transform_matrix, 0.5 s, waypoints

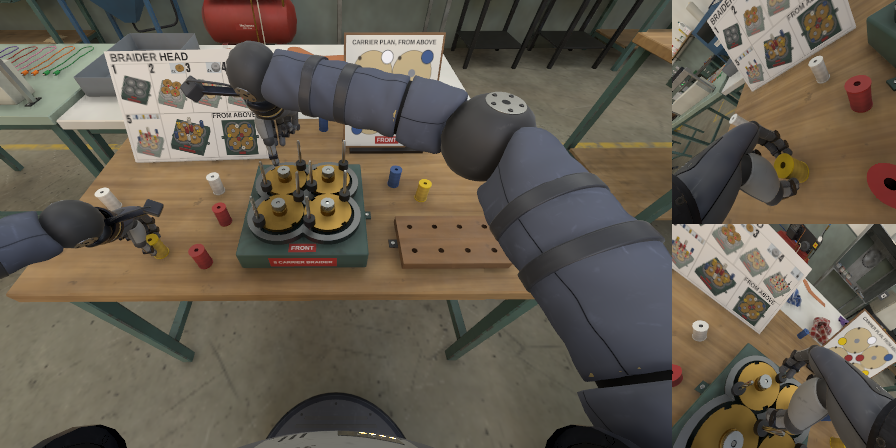R 622 128 199, -4 -2 -100, 100 4 -4, 54, tips 15 12 124, 23 81 125, 7 81 125, -10 40 63, -21 39 59. L 486 423 44, 0 0 -100, -93 -38 0, 29, tips 15 -21 125, 24 -67 126, 7 -64 126, -10 -40 66, -21 -39 60. Base. Head 0 52. Camera 125 1 568, 62 0 -78, 0 -100 0
right matrix: -0.044 0.998 -0.038 0.622 0.999 0.043 -0.025 0.128 -0.023 -0.039 -0.999 0.199; gripper: 0.054; thumb: 0.015 0.012 0.124; index: 0.023 0.081 0.125; middle: 0.007 0.081 0.125; ring: -0.010 0.040 0.063; little: -0.021 0.039 0.059
left matrix: 0.379 -0.925 -0.004 0.486 -0.925 -0.379 -0.004 0.423 0.002 0.005 -1.000 0.044; gripper: 0.029; thumb: 0.015 -0.021 0.125; index: 0.024 -0.067 0.126; middle: 0.007 -0.064 0.126; ring: -0.010 -0.040 0.066; little: -0.021 -0.039 0.060
base: 0.000 0.000 0.000
head: 0.000 0.902

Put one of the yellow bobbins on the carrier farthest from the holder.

right matrix: -0.042 0.999 -0.030 0.639 0.999 0.042 -0.016 0.003 -0.015 -0.031 -0.999 0.211; thumb: 0.015 0.011 0.124; ring: -0.010 0.040 0.066
left matrix: 0.379 -0.925 -0.004 0.487 -0.925 -0.379 -0.003 0.420 0.001 0.005 -1.000 0.052; gripper: 0.010; thumb: 0.017 -0.043 0.119; index: 0.022 -0.054 0.123; middle: 0.006 -0.057 0.122; ring: -0.010 -0.040 0.061; little: -0.020 -0.039 0.056
